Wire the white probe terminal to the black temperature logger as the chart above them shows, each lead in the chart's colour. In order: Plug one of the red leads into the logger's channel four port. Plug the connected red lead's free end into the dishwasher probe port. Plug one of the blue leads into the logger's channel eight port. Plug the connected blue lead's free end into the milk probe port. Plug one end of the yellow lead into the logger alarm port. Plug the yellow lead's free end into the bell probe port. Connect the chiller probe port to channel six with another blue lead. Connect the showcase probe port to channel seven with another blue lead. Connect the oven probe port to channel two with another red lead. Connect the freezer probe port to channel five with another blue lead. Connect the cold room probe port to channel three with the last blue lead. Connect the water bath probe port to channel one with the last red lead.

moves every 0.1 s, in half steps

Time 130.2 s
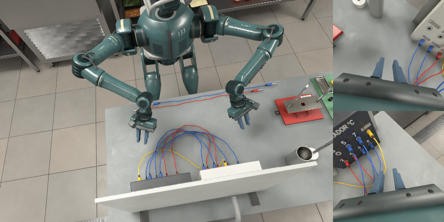C564 R453750340482582445405500532024e398685401 L576754358534582454420499440025e604696439

R440504591500536500500 L531480605502464499500
R449502579500532500500e470484524 L526484591502468499500
R461502560501526502500e482488517 L521488571502476499500
R478502534 L512494540502486499500
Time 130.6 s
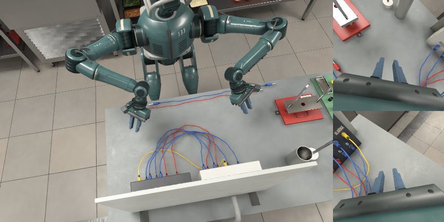C564 R443750355471581450414500550024e391683406 L581750375543582461434499425025e610696449

R492502514503506501500 L505498513502494499500
hold
L500500500
hold
hold
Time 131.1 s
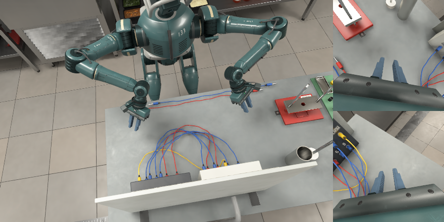C564 R442750356470582451414500551024e391683406 L582750376544582462435500424025e610696450

R501502497
hold
hold
hold
